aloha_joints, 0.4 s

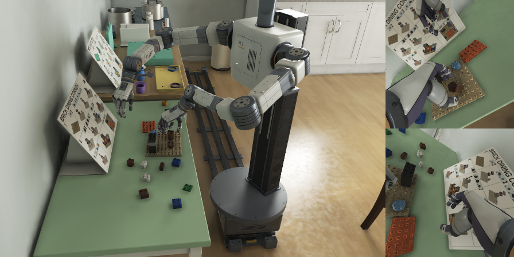R joints 70 55 -79 92 77 -48 2, 616 -250 113, 0 0 -100, 83 56 0, 53, tips 15 13 124, 24 81 126, 6 81 125, -10 40 66, -22 39 59. L joints 73 16 -100 105 35 -65 73, 476 -85 55, -1 -1 -100, -87 50 0, 53, tips 14 -12 124, 23 -80 125, 6 -80 125, -10 -40 66, -21 -39 59. Torso joints 650. Base. Camera 1144 1085 918, -47 -70 -53, -84 55 3
[1.273, 0.273, -1.748, 1.827, 0.603, -1.139, 1.280, 0.55, 0.014, -0.012, 0.124, 0.023, -0.080, 0.125, 0.006, -0.080, 0.125, -0.010, -0.040, 0.066, -0.021, -0.039, 0.059, 1.219, 0.961, -1.377, 1.598, 1.348, -0.836, 0.038, 0.55, 0.015, 0.013, 0.124, 0.024, 0.081, 0.126, 0.006, 0.081, 0.125, -0.010, 0.040, 0.066, -0.022, 0.039, 0.059, 0.650, 0.000, 0.000, 0.000]

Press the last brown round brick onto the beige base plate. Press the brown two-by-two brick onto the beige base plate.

[1.353, 0.440, -1.720, 1.864, 0.703, -1.095, 1.217, 0.55, 0.015, -0.012, 0.124, 0.023, -0.081, 0.125, 0.006, -0.081, 0.125, -0.010, -0.040, 0.066, -0.021, -0.039, 0.059, 1.219, 0.960, -1.377, 1.598, 1.348, -0.836, 0.037, 0.55, 0.015, 0.013, 0.124, 0.024, 0.080, 0.126, 0.006, 0.082, 0.125, -0.010, 0.040, 0.066, -0.021, 0.039, 0.059, 0.651, 0.000, 0.000, 0.000]
